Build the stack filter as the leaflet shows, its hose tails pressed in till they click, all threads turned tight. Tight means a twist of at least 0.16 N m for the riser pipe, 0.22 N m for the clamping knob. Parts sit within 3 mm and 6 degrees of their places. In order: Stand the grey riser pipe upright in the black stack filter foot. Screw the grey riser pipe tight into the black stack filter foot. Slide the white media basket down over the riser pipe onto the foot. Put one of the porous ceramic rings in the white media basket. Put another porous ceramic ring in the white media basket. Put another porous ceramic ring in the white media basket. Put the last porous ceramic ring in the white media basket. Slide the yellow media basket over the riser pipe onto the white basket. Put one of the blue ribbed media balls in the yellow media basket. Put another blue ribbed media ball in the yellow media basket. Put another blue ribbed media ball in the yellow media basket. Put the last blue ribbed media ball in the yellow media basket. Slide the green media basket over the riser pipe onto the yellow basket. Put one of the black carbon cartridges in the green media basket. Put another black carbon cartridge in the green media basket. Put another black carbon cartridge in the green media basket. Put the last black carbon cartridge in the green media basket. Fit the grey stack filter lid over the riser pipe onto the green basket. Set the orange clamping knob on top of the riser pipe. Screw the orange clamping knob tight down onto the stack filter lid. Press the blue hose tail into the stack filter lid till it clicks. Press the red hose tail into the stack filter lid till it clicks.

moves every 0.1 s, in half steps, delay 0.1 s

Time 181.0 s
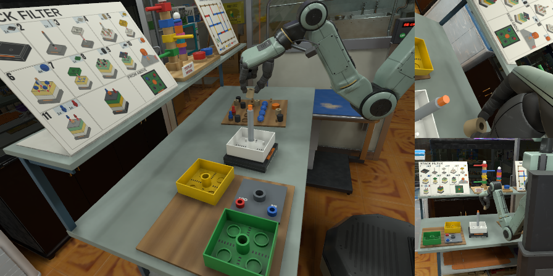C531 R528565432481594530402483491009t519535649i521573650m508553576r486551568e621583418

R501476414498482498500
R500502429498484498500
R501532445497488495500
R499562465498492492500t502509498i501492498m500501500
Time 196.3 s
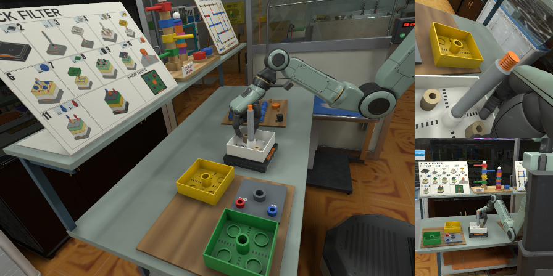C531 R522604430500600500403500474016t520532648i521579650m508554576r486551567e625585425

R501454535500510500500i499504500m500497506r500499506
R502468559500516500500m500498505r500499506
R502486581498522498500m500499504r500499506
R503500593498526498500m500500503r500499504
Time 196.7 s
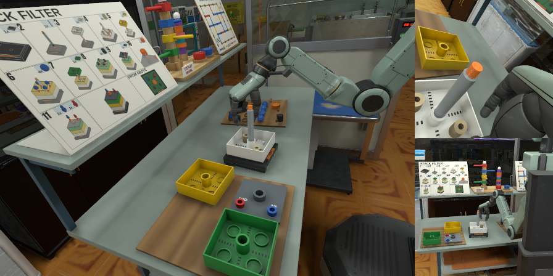C531 R523596437499600500402499482019t519529648i520583650m508551584r486549575e622583428

R502508598498526500500m500501502
R502512600500528500500m499501502
R504512599500528500500r500500501
R504510599500528500500m500501502
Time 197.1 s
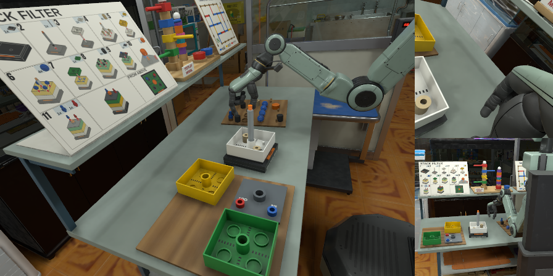C531 R523597459500600498400500502019t519529648i520584650m508551588r486549579e623582434

R504512599500528500500m500501501
R502512600498528500500
R502512600498528502500
R504510599500528502500
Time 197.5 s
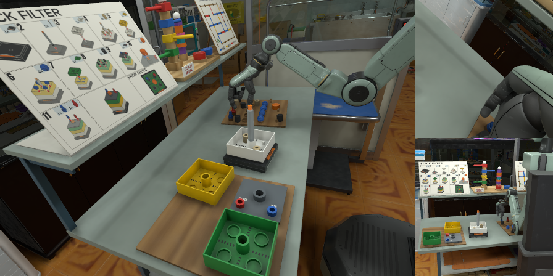C531 R524599480499600496403500523020t519529648i520584650m508552589r486549580e622580442

R504512599500528500500
R502510600500528500500
R504510599500528502500
R504510599500528502500
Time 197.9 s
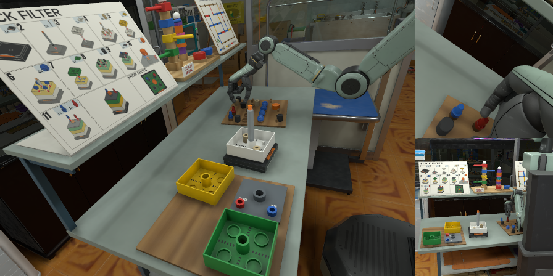C531 R525602502498600495410501543020t519529648i520584650m508552589r486549580e621576450

R504512599500528502500
R502510600500528502500
R502510598502528502500
R501510586502526502500
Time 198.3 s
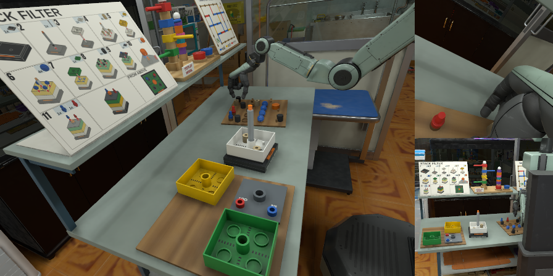C531 R527604524496600494421501561020t519529648i520584650m508552589r486549580e618571459

R502508571500520500500
R501504547500514500500
R502502528502510502500
R500502510
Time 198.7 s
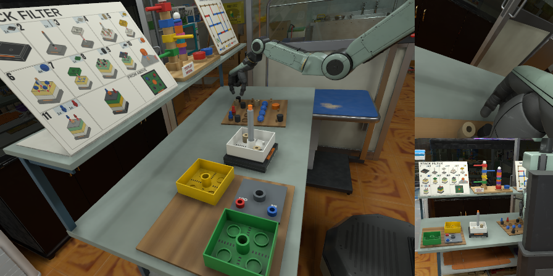C531 R527606540495600494432501573020t519529648i520584650m508552589r486549580e616564466

hold
hold
hold
R493514493t500501500i500498500
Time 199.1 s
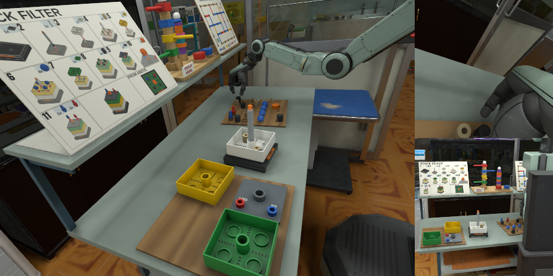C531 R527606542494600495433500574020t519529648i520584650m508552589r486549580e616564466

R487528488t500502500i500497500r500500499
R487536488t501506499i501493499m500500497r500500497
R492536491t500499500i500499500m500500501r500499500
R497532495t500499500i500501500m500500501r500500501
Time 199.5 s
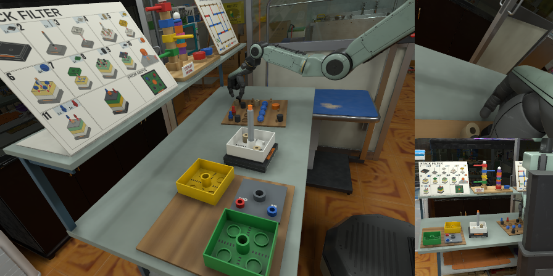C531 R525611540494600495433500574016t520531648i520581650m508552589r486549579e615564465

R500524498
R500512500
R500504500
hold
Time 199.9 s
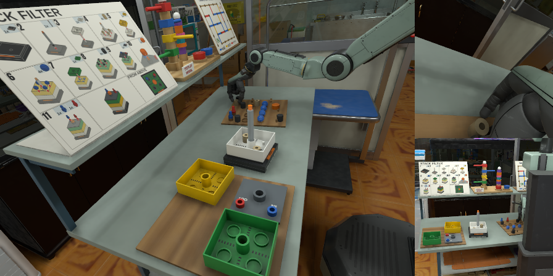C531 R525617539494600495433500574018t520530648i520582650m508552589r486549580e615565464

Ri500499500
Rt500503500i500495500
hold
Rt500503500i500495500
Rt500503500i501495500
